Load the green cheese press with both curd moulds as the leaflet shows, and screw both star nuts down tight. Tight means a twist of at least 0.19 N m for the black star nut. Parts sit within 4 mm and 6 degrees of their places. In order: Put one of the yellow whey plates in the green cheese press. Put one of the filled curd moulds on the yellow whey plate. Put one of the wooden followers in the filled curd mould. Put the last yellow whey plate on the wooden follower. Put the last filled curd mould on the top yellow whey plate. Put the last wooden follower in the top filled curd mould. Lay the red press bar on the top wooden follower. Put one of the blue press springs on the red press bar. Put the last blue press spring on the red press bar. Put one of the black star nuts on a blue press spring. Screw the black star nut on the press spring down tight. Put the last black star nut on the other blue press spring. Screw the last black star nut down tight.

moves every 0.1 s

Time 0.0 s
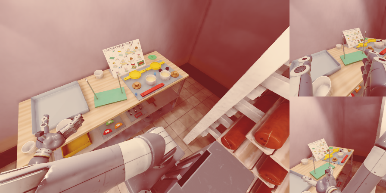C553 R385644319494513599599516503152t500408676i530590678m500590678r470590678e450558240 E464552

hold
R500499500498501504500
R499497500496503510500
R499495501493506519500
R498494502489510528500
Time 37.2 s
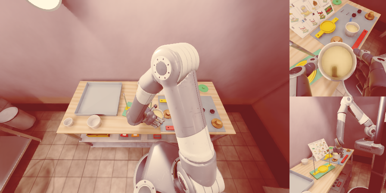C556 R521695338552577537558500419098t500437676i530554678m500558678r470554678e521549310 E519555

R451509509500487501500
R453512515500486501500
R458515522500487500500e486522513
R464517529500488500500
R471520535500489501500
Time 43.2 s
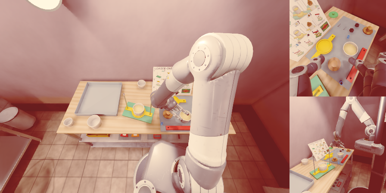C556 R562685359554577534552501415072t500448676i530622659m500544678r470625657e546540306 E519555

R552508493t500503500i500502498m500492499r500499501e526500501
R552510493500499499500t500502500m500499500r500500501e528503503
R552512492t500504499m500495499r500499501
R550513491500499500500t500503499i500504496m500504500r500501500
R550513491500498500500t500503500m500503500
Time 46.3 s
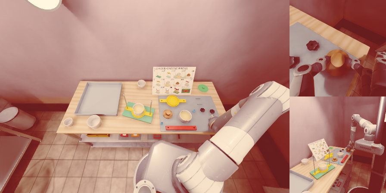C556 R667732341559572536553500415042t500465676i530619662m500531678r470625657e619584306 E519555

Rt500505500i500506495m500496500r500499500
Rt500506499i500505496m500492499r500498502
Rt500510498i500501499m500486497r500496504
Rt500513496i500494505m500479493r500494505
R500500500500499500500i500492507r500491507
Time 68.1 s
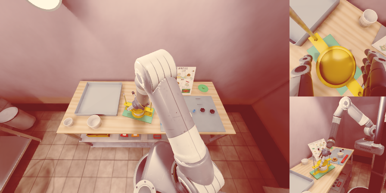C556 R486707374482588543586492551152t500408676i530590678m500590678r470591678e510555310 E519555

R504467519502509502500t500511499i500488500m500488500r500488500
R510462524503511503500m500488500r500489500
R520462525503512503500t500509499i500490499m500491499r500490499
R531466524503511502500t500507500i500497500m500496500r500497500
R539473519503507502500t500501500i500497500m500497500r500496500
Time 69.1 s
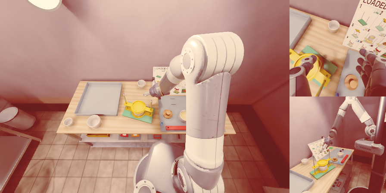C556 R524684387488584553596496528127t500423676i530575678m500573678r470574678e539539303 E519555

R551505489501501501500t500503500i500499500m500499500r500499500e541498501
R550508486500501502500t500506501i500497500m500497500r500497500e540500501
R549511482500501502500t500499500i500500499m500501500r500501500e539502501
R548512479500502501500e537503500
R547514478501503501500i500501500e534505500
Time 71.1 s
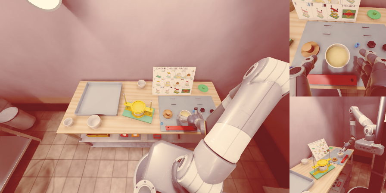C556 R595713347501578562600500499126t500424676i530574678m500573678r470574678e598561309 E519555

R500507504
R499515507t500505500i500496500m500496500r500497500
R499521509t500506500i500495500m500495500r500496500
R500523510
R500523510i500495500m500495500r500496500
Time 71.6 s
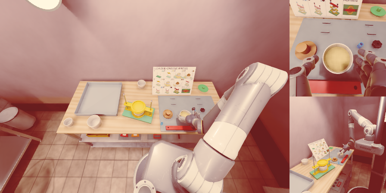C556 R595723351501578562600500499116t500429676i530569678m500569678r470570678e600569314 E519555

R500522509t500505500i500491500m500492500r500492500
R500517507t500508500i500488500m500488500r500489500e500518511
R500512505500501500500t500509500i500488500m500488500r500489500
R500506502t500508500i500495500m500501500r500490500
Rt500495500i500496500r500496500
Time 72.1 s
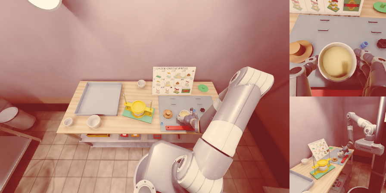C556 R595730354501578562600500498103t500435676i530556678m500562678r470557678e601578319 E519555

Rt500497500i500499500m500498500r500501500
Rt500506500i500495500m500493500r500498500
Rt500516500i500492500m500489500r500493500
R499500500t500521500i500489500m500488500r500490500
Rm500488500
Rt500522499i500486499m500484500r500488499
hold
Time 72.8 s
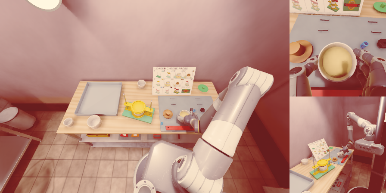C556 R595730354501578562600500498100t500436676i530554678m500559678r470555678e601578319 E519555

hold
R499490501500502500500
R497478504500504500500
R492465511500507500500
R486456516500510500500t500521500i500488500r500490500
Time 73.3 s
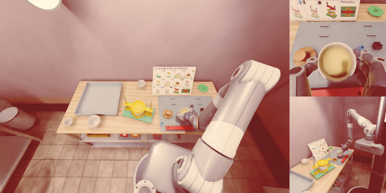C556 R593719357506578562599500490100t500436676i530553678m500559678r470555678e596569317 E519555

R481453520500512500500e453454492
R477454521500512499500t500520500m500486500e446456491
R472455521500512499500i500488499e445460486
R469456519500511500500e445464480
R467457518500510500500
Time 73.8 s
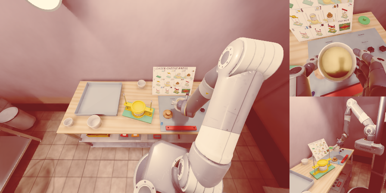C556 R579695368520579559595500468100t500436676i530553678m500559678r470555678e569546309 E519555

R465459516500509500500
R464463513501508500500
R466466510501507499500
R467469508500506499500
R468472507500505500500
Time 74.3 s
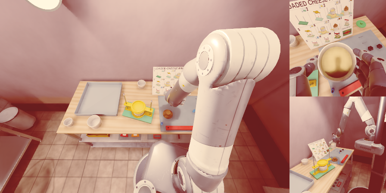C556 R560677373527578556590500456100t500436676i530553678m500559678r470555678e544533295 E519555

R468475505500504500500
R467476504500504500500
R465476502500503500500
R462476501500503499500
R458476499500503499500
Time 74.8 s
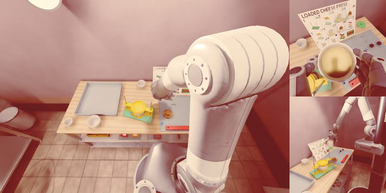C556 R541664374531578554587500450100t500436676i530553678m500559678r470555678e534529283 E519555

R452478497500502500500
R449481495500502500500
R447485493
R446491492
R447499491
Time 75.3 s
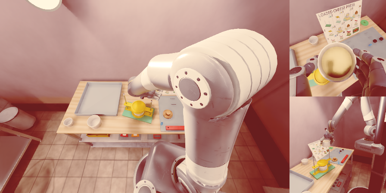C556 R512656370533578553585500448100t500436676i530553678m500559678r470555678e528528279 E519555

R448510491
R452520492
R460532494
R468541497500501501500
R478548500500503501500
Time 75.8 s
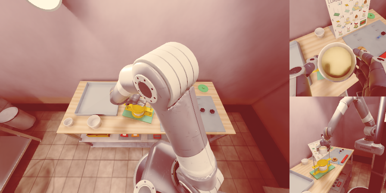C556 R490673367534578552584500446100t500436676i530553678m500559678r470554678e512538288 E519555

R486551503501504500500
R493550503501504500500
R497544503500504501500
R501533502
R501521500500501501500
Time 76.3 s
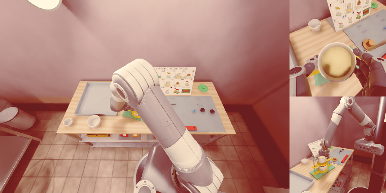C556 R487697369537578550580500440100t500436676i530553678m500559678r470554678e497556299 E519555

R501509499
hold
hold
hold
hold
hold
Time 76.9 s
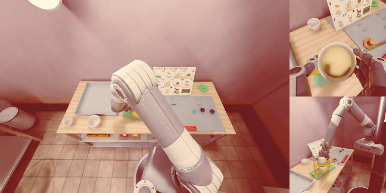C556 R487698369537578550580500440100t500436676i530553678m500559678r470554678e496557300 E519555

R500500499
R500502500501499500500
R500504500
R500504499
R500504499
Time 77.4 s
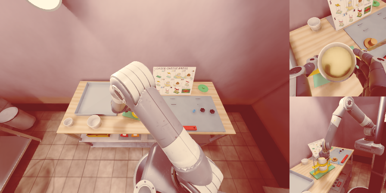C556 R487700369537578551581501441100t500436676i530553678m500559678r470554678e494558300 E519555

R501503500
R500503500
R500504500
R500503499
hold
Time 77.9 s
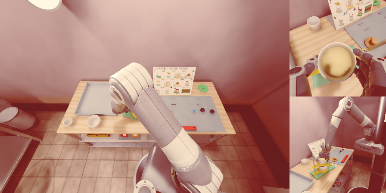C556 R487702369537578551581500441100t500436676i530553678m500559678r470555678e493560301 E519555

hold
R501501500t500519500i500492499r500494500
Rt500515501i500496501m500490501r500497501
Rt500501504i500517502m500502503r500518501
Rt500483503i500546495m500516503r500544494
Rt500475501i500565480m500522501r500559484
Ri500552478m500526498r500546483
Rt500485497i500525486r500525487
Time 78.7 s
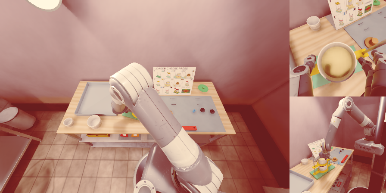C556 R487702369537578551581501441142t500415679i530613666m500581680r470611668e493560301 E519555

Ri500510492m500509498r500513490
Rt500495498i500505496m500503499r500508493
hold
R500493499r500505496
R500484497t500501500m500499500r500504496
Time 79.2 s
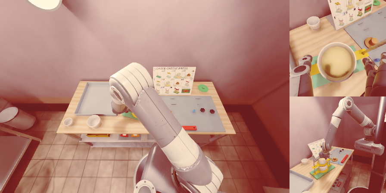C556 R487701369537578551581501441152t500408676i530625657m500590678r470621660e494559301 E519555

R506473495500502501500t500510500m500490500
R515463493500504501500t500511500m500489500
R527462492499505500500t500510499m500490499
R537468493498506500500t500508499m500490499
R545476495498507500500t500508499m500489499
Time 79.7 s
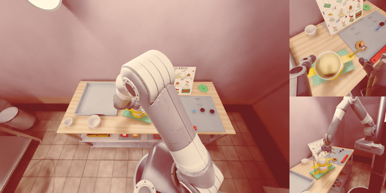C556 R496685365538579548577501437135t500419676i530625657m500578678r470624657e506545294 E519555

R549483497499507500500t500507500m500489500
R552490499499505500500t500507500m500488500
R552496500499504501500t500507500m500487500
R552502500t500507500m500488500
R552508500500500500500t500508499m500488500e510498503
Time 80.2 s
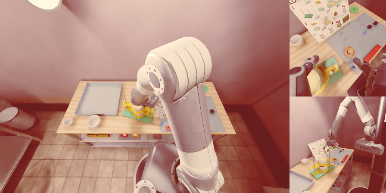C556 R526679364541580543571501430103t500431676i530625657m500557678r470625657e519537292 E519555

R546513500500498499500t500508499m500488500e500503505
R538517499500496499500t500509500m500489500e495507508
R533519499501494498500t500509500m500495500e497510514
R527522497501493498500t500510500m500496500e506512521
R522525496501492499500t500510500e516513528
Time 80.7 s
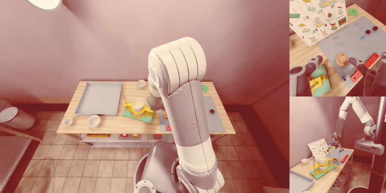C556 R547689364539579547577500436080t500442676i530625657m500545678r470625657e520541299 E519555

R519526496502492499500t500510500e520516531
R517532495502490499500t500501500m500497500
R515541492503487499500t500505500i500497503m500489499r500496503
R510546490503486499500t500505500i500500499m500501500r500500501
R505546491503486500500t500505500i500500499m500503500
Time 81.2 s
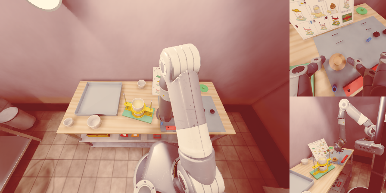C556 R555709361531576557588499453064t500451676i530623659m500538678r470623658e529557320 E519555

R502539493503488500500
R501528495502492500500t500502500i500502499m500502500
R500516498501496500500i500501500
hold
Ri500499501
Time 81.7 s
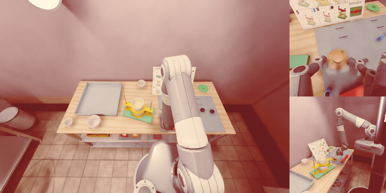C556 R556722359524575562593500464066t500454676i530625657m500543678r470624657e532573331 E519555

hold
Rt500501500m500499500
R501504502t500505500m500495500
R503511505
R504518508t500505500m500495500
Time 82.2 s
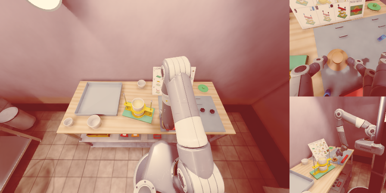C556 R557725360524575562593500464058t500457676i530625657m500539678r470624657e533575333 E519555

R504521509t500506500m500495500
R503518507t500512500m500488500
R502513505t500502500m500497500
R501508503t500507498i500498502m500490498r500496503
Rt500506500i500500499m500496500r500500499
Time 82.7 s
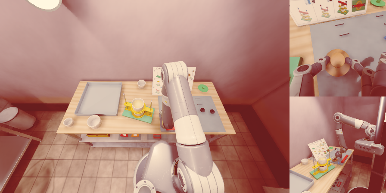C556 R558732363524575562593500464041t500465675i530624658m500530677r470622659e534584336 E519555

Rt500505499i500499500m500493499r500499500
Rt500509498i500497503m500487497r500496504
Rt500513496i500495504m500480493r500495504
Ri500493505r500492506
Rt500514496i500492506m500480493r500492506
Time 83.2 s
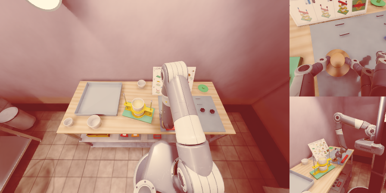C556 R558732363524575562593500464038t500468675i530615665m500529677r470616663e534584336 E519555

Ri500492506m500480494r500492505
Ri500492505r500492505
R499494499500502500500i500494504r500492505
R496485497500504500500r500492505e487484491
R488475491500507499500i500495503r500493504e478474484
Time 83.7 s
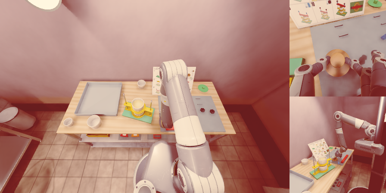C556 R556728362526575561592500460037t500468675i530606671m500529677r470604671e532580335 E519555

R478467483500512499500i500497502r500492504e471465476
R471463478500514500500r500493504e466461468
R468463475500513500500
R466465475500511499500r500496502
R464466476500509499500
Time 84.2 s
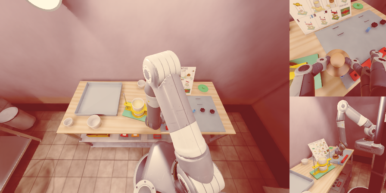C556 R540709350539574554581500441037t500468675i530603673m500529677r470596676e516560318 E519555

R461467478500507500500
R460467480500506500500
R459468485500504499500
R457468489
R456470497
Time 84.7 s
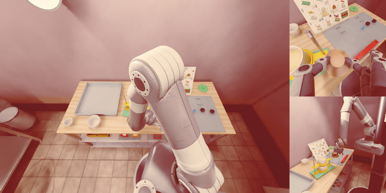C556 R518691341543574552577500436037t500468675i530603673m500529677r470595676e509545296 E519555

R455472505
R455477516e502495494
R456482526
R461489535
R466495541
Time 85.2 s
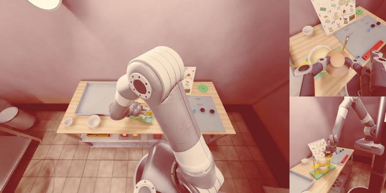C556 R495681354544574551576499436037t500468675i530603673m500529677r470595676e508543294 E519555

R473501542500502501500
R480506539500503501500
R488511529501502501500
R494513515501501500500
R498510504501501500500
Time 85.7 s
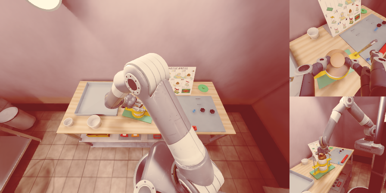C556 R487686369546574549573499432037t500468675i530603673m500529677r470595676e504554303 E519555

R500504500
hold
hold
hold
R500501499500499501500
